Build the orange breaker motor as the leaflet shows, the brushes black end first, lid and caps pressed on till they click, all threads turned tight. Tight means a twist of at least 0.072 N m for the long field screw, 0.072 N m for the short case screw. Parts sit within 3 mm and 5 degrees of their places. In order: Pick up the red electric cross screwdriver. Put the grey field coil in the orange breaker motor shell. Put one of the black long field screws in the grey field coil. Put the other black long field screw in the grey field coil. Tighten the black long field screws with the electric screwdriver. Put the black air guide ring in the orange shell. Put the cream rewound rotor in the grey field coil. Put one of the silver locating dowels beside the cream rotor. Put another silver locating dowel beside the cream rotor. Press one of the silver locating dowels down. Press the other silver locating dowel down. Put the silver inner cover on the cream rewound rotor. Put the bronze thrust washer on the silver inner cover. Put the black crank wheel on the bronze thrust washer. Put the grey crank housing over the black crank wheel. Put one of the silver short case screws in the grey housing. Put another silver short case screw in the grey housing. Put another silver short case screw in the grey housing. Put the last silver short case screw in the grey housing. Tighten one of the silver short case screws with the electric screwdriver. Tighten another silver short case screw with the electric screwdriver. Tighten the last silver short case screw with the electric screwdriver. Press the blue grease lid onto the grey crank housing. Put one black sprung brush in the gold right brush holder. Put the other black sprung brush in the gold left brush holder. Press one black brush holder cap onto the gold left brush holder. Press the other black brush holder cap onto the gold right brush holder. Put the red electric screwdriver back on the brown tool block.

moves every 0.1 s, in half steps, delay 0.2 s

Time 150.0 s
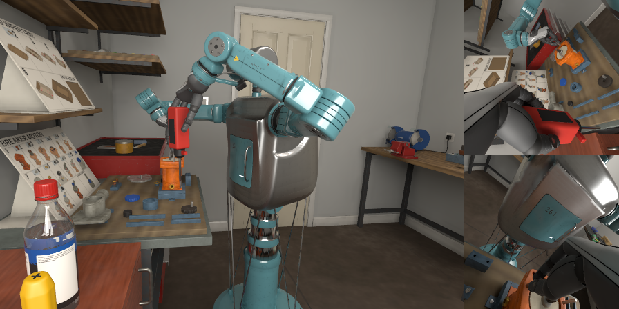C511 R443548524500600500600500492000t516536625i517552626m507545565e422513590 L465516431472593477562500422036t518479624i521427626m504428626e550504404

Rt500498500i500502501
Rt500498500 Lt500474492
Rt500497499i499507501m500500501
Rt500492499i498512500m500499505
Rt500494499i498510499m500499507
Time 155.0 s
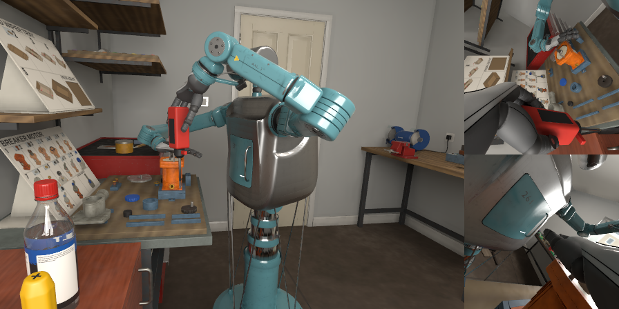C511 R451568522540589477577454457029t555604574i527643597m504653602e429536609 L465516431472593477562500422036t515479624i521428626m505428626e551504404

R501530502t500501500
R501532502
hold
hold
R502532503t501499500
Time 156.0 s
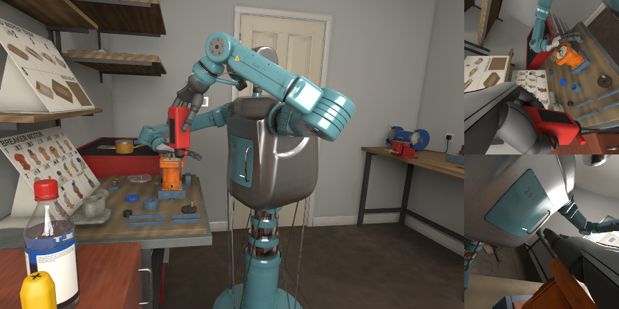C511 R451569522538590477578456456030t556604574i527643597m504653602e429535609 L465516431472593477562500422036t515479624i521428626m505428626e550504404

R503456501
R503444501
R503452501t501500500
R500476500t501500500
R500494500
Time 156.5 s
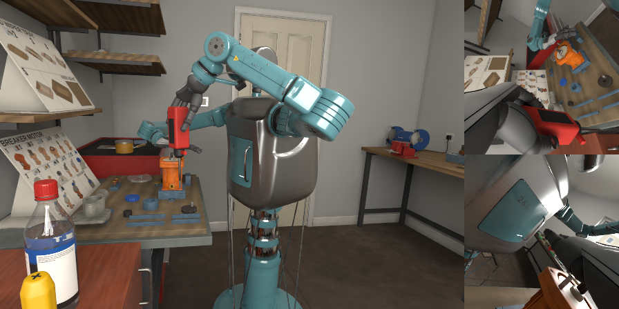C511 R452560523540589477577454456029t555604574i527643597m504653602e428532609 L465516431472593477562500422036t515479624i521428626m505428626e550504404

hold
Rt501499500
B499500497
R500500500t499500500 B494501485
Rt499500500 B487503468
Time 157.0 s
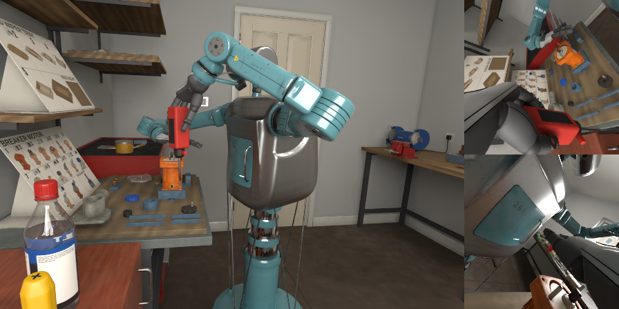C511 R452558523541588477577453456029t556604574i527643597m504653602e428532610 L464516431472593477562500422036t515479624i521428626m505428626e550504404

B481505452
B477506443
B477506441
B479505447
B484503460
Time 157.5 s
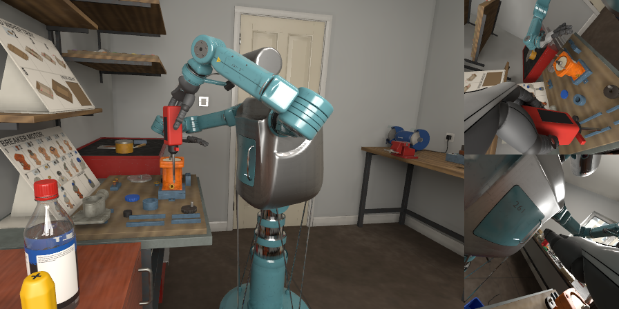C511 R460558541536588470568453443029t555604574i527643597m504653602e453532630 L456516448468593483547500412036t515479624i521428626m505428626e536504406

B491502477
Lt503474492m499508497
hold
hold
hold
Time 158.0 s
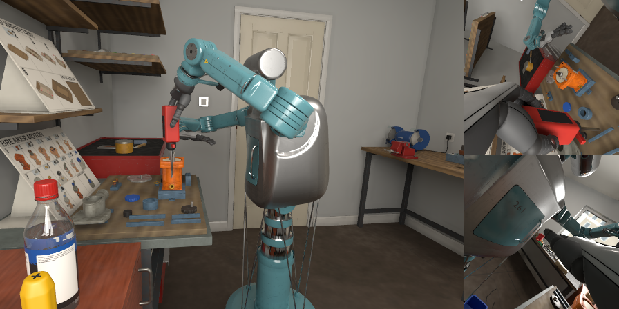C511 R465558548533588467563453438029t555604574i527643597m504653602e465532638 L454516456467593485540500408036t516479624i521428626m504428625e530504407

hold
hold
hold
R492492479500522500500
R481486458500544500500
R478484450500552500500
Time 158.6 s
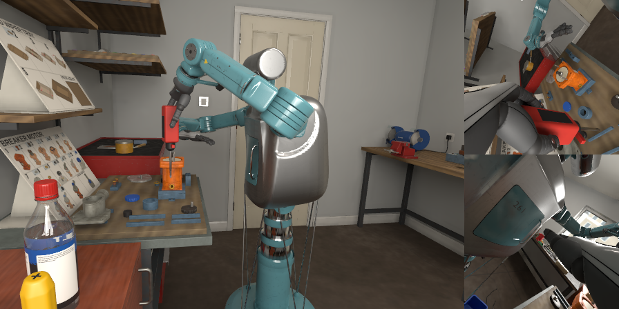C511 R465558547533588467562453437029t555604574i527643597m504653602e465532638 L454516456467593485540500408036t516479624i521428626m504429625e530504407

R477486448500554500500
R477488448498556501500e503476512
R477488448498554501500e497466507
R479492452498550501500
R481496453498548501500
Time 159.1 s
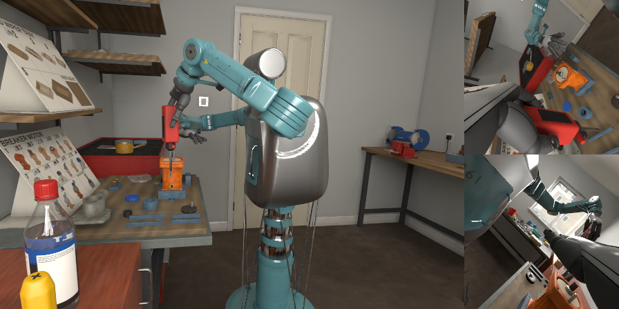C511 R458555533513589456525454415029t555604574i527643597m504653602e466526641 L454516456467593485540500408036t516479624i521428626m504429625e530504407

R484496458498544501500
R489496462498536501500
R492498465498532501500 Lt501474493
R489502462500536500500
R479502454500546500500
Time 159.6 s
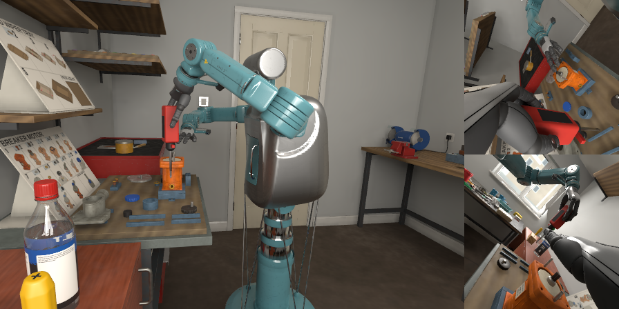C511 R453554522495589454491454412029t555604574i527643597m504653602e462519636 L454516456467593485540500408036t516479624i521428626m504429625e530504407

R475504448498552501500
R474506443498556501500
R477512444499556503500
R477518444499554503500
R477522444499554503500
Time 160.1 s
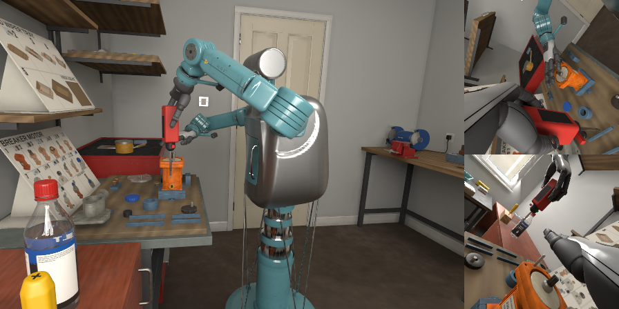C511 R447555509477589460454454424029t555604574i527643597m504653602e457537615 L454516456467593485540500408036t516479624i521428626m504429625e530504407

R477526444501554502500e503522379
R481530451501546502500e506510395
R486534466501532502500e511512430
R494532483501518502500
hold
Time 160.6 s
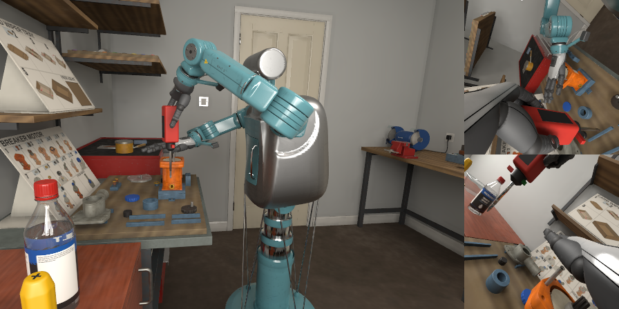C511 R441561495461588474426453452029t555604574i527643597m504653602e459544588 L454516455467593485540500408036t516479624i521428626m504429625e529504407

R500506500
hold
hold
R501506502 Lt500474492m501507498
R501512502
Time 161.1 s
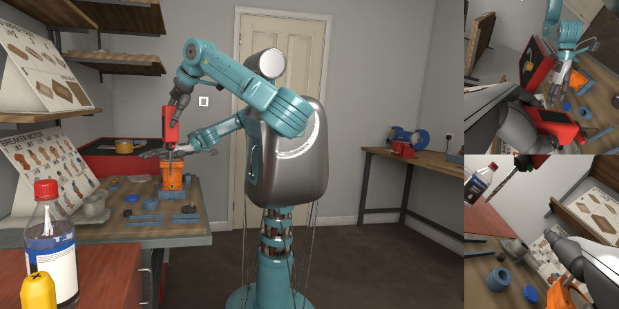C511 R440565494459588477424453456029t555604574i527643597m504653602e459545587 L454516456467593485540500408036t516479624i521428626m504429625e530504407

R500514500
R498514501
R501516502
R501522502502500499500
R498524501
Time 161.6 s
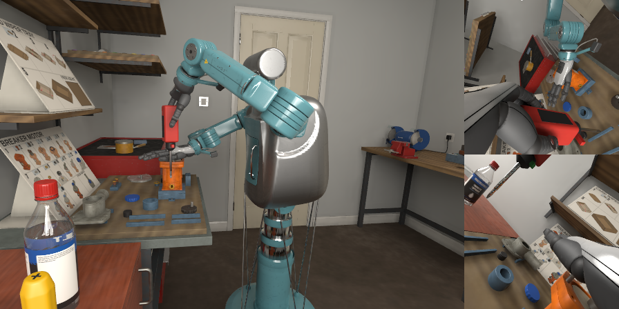C511 R440567494459588477424453456029t555604574i527643597m504653602e460547587 L454516456467593485540500408036t514479624i521428626m505428626e530504407

R498528501
R499532503
R501534502 Lt503474493m500508498
R499538503
R497540502
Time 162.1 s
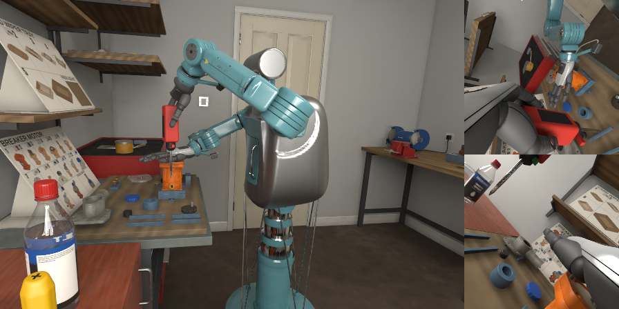C511 R440568494459588477424453455029t555604574i527643597m504653602e461547587 L454516456467593485540500408036t514479624i521428626m505428626e530504407

R498540504
hold
hold
R497534502498500501500
hold
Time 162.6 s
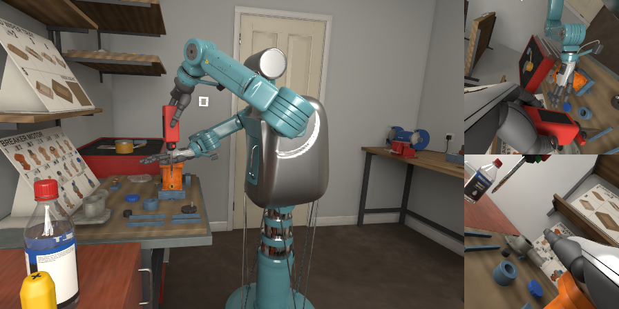C511 R441569494460589478423454455029t555604574i527643597m504653602e461548587 L454516456467593485540500408036t515479624i521428626m505428626e530504407

hold
R497520502e500504504
R495504503e498496504
R494476501e494486501
R496444500e490474495
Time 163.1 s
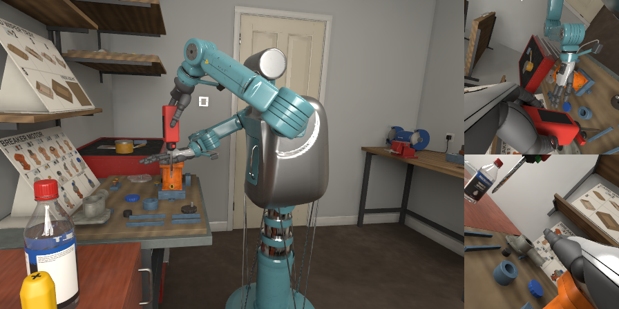C511 R441569495461589478423455455029t555604574i527643597m504653602e460547587 L454516456467593485540500408036t515479624i521428626m505428626e530504407

R500418500e486464490
R502412499e486458485
R502412499e487456482
R502414499e489456483
R500424500e491458485
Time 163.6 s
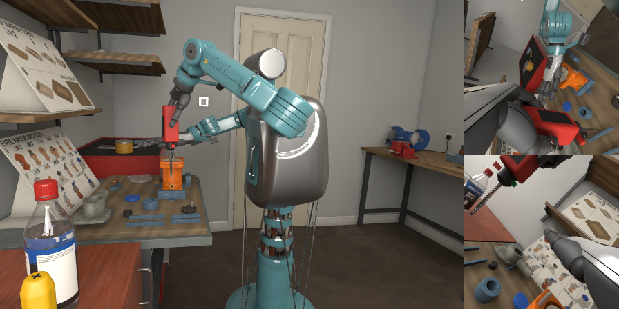C511 R440550494459588477424453456029t555604574i527643597m504653602e457538584 L454516456467593485540500408036t515479624i521428626m505428626e529504407

R500438500
R500466500
R500488500
hold
hold
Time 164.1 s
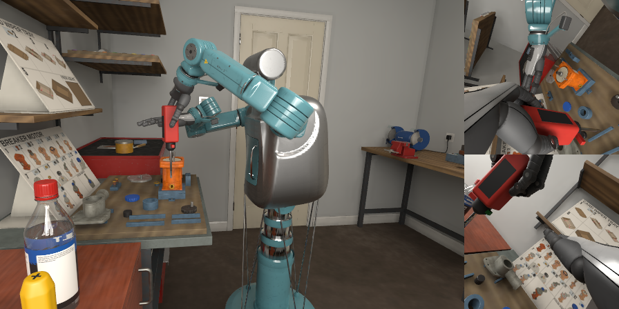C511 R440537494460588477424453455029t555604574i527643597m504653602e455530582 L454516456467593485540500408036t515479624i521428626m505428626e529504407

Lt504474493i499519494 B501500501
B505499511
B511499527
B518499543
B523498554
B525498558
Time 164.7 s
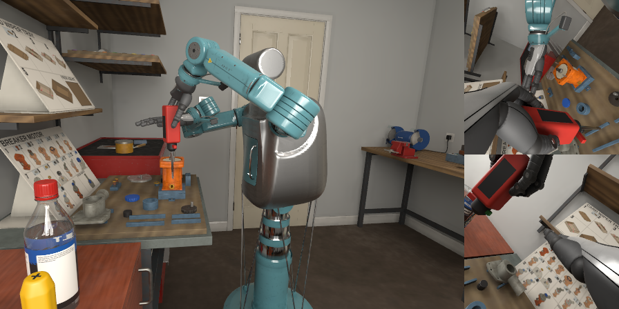C511 R440536486461588474427453450029t555604574i527643597m504653602e448531574 L456516448468593483547500412036t517480624i521428625m505429626e535504405

B523498554
B518499543
B511499527
B504500510
hold
